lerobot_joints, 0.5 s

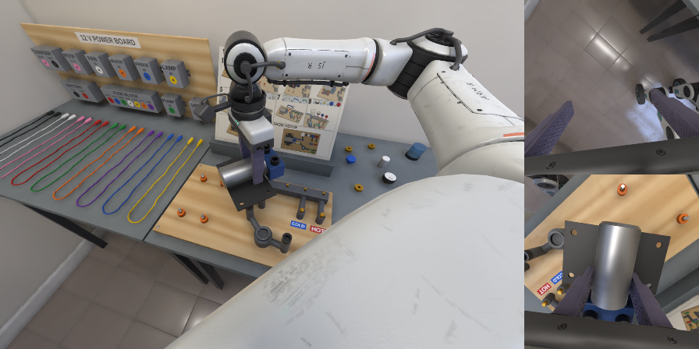R joints 95 49 -89 112 -85 94 -20, 419 -205 149, -1 -1 -100, 99 -13 -1, 55. L joints 146 85 -118 112 -74 114 -150, 331 430 270, 0 0 -100, 0 -100 0, 128. Torso joints 393. Base. Head -34 49. Camera 135 -44 509, 54 -37 -76, -56 -83 0
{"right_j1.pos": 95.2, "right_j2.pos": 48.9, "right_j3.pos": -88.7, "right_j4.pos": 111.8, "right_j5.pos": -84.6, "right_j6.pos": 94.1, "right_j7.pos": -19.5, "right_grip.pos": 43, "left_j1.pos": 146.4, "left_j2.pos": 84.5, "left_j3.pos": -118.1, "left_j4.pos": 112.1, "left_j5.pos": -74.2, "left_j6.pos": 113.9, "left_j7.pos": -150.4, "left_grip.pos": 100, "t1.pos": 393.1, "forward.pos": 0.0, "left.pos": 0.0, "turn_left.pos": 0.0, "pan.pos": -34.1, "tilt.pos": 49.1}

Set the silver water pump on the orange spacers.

{"right_j1.pos": 90.6, "right_j2.pos": 28.3, "right_j3.pos": -91.2, "right_j4.pos": 92.3, "right_j5.pos": -89.2, "right_j6.pos": 88.7, "right_j7.pos": 18.7, "right_grip.pos": 35, "left_j1.pos": 146.4, "left_j2.pos": 84.6, "left_j3.pos": -118.1, "left_j4.pos": 112.2, "left_j5.pos": -74.1, "left_j6.pos": 114.0, "left_j7.pos": -150.3, "left_grip.pos": 100, "t1.pos": 393.5, "forward.pos": -0.1, "left.pos": 0.0, "turn_left.pos": 0.0, "pan.pos": -34.0, "tilt.pos": 49.0}
